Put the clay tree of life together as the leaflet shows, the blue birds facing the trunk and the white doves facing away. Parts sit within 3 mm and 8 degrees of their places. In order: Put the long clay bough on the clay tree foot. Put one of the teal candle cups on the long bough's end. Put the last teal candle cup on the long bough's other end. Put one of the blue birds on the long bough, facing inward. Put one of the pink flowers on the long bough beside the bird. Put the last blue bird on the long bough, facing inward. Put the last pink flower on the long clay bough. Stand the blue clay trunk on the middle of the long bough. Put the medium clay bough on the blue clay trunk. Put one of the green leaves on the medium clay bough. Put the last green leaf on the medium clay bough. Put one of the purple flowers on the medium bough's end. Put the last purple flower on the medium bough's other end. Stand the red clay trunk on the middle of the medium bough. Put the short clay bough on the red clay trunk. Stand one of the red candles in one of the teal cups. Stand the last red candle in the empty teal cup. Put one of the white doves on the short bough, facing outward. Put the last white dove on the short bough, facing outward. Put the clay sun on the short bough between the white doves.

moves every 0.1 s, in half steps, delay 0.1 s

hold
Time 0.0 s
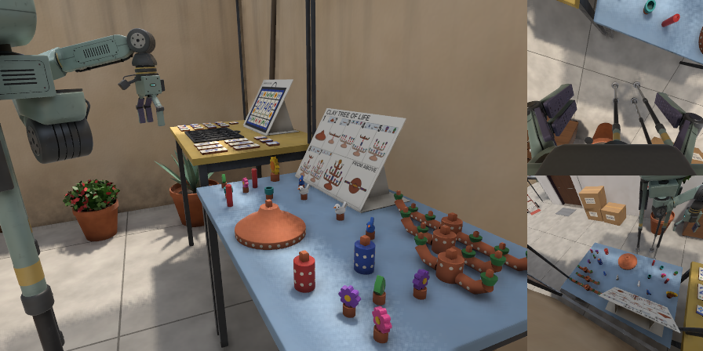C517 R412534520500600500561500421120e325494509

Re502510508
Re506526519
hold
hold
hold
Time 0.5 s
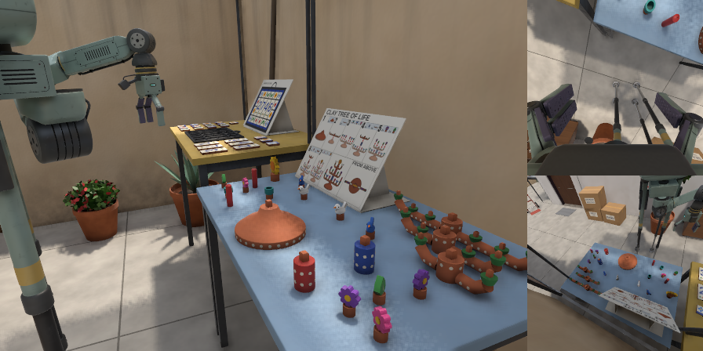C517 R412534520500600500561500421120e325497512

hold
B501497498
B504492493
B508485487
B511478481
B514472476
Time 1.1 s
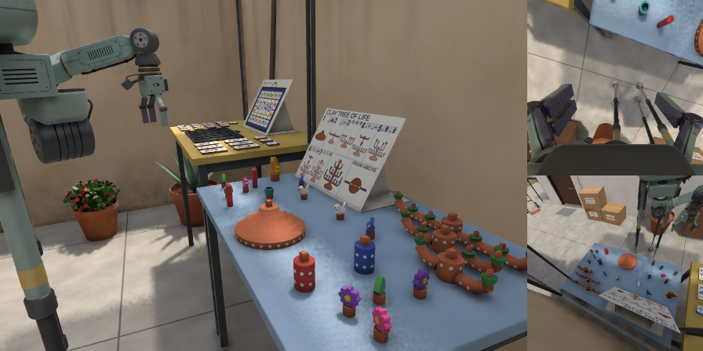C517 R415534518500600500560500420120e330497510

B516467471
B519463467
B520460466
B521457464
B520458464
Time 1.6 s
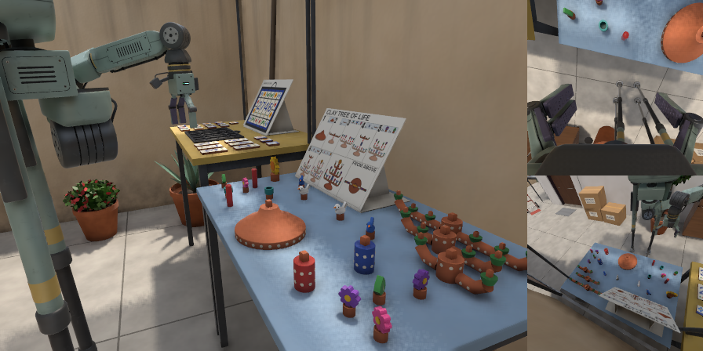C517 R446534499500600500551500414120e359497501

B519460464
B518461466
B517464469
B516469472
B514473476
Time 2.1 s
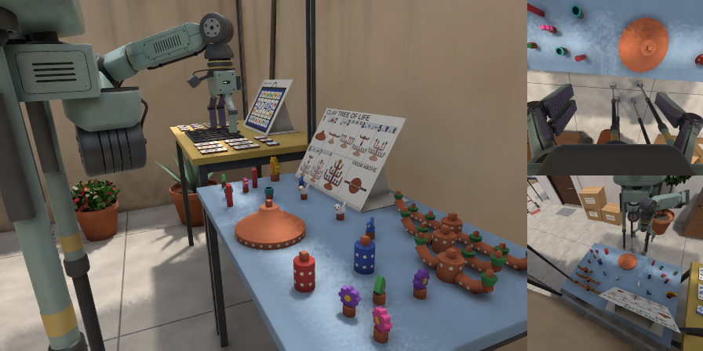C517 R477534472500600500539500408120e390497486

B511479482
B507486488
B503493493
hold
hold
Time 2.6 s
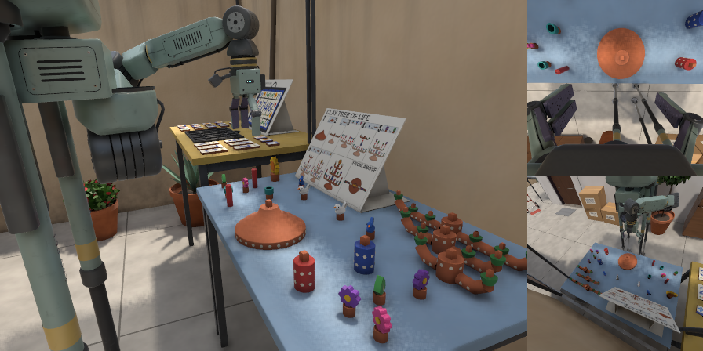C517 R490534459500600500534500406120e405497478

hold
hold
R504502499500500500460
R526506495500498500460
R554514491500494500460
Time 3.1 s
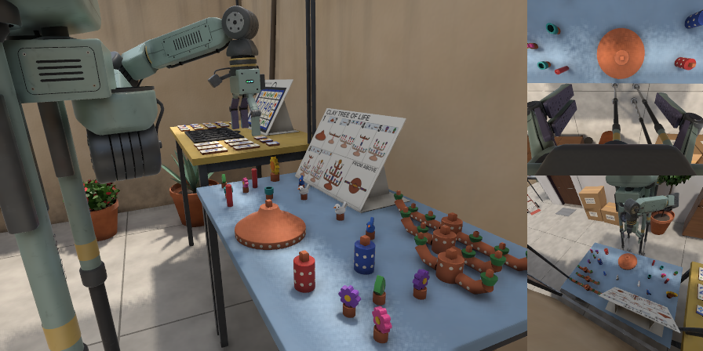C517 R490534459500600500534500406120e405497478

R582522487501486502460
R597526484499476502460e599484519
R597524482499468502461e606500519
R591524484498462501500
R589524484498462501500
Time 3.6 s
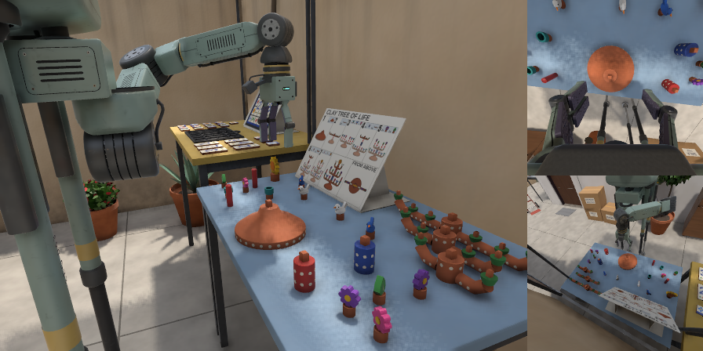C517 R510540455497600499549500413083e427494483

R591522484498462501500e595516506
R593524483498460501500e599524504
R593526483498460501500
R589524484498462501500
R591522484498462501500
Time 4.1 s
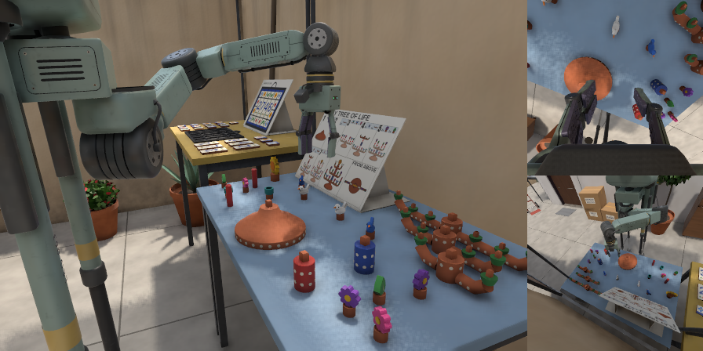C517 R534546451496600496576500435062e452496483

R593524483498460501500
R589524484498460499500
R589524484498460499500
R591524484498462499500
R593524483498462499500
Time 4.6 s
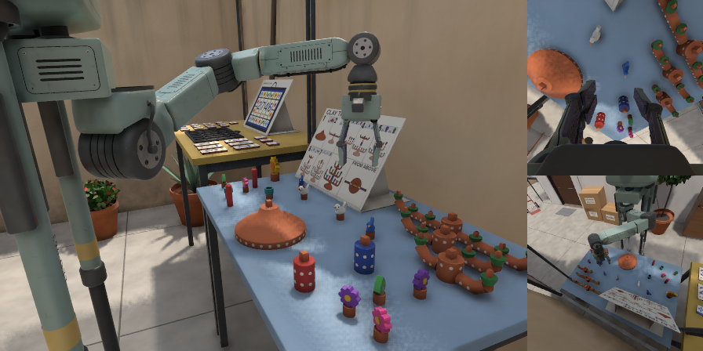C517 R558552447496600492594501466062e474498477

R591524484498462499500
R591524484498460499500
R591524484498460499500
R589524484497462497500
R591526484497462497500
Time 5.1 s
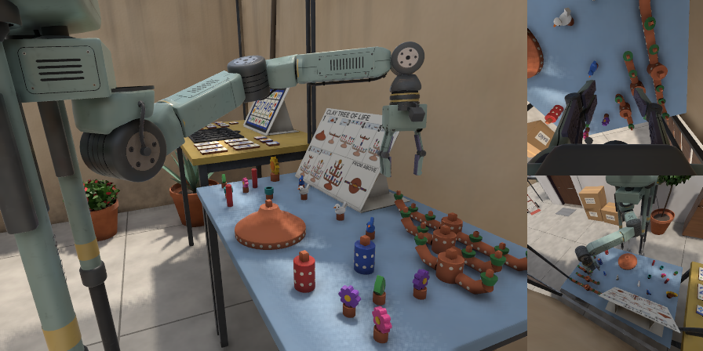C517 R582559443499599488600501500062e494504465

R596532485497462497500
R597540484497464497500
R585550486499474496500
R568558489499484498500
R540556495
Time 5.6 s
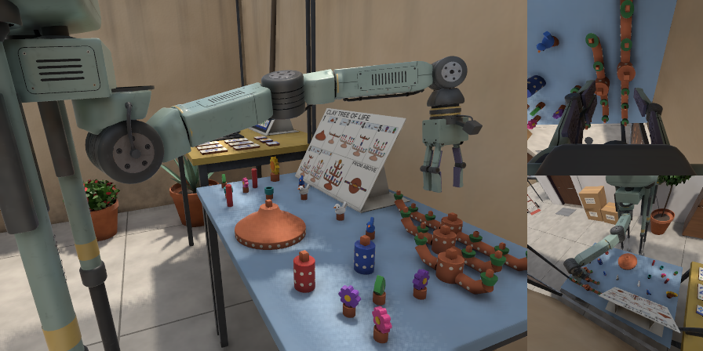C517 R606568438504599486595501530062e514513446

R516546499
R504524505
hold
hold
hold
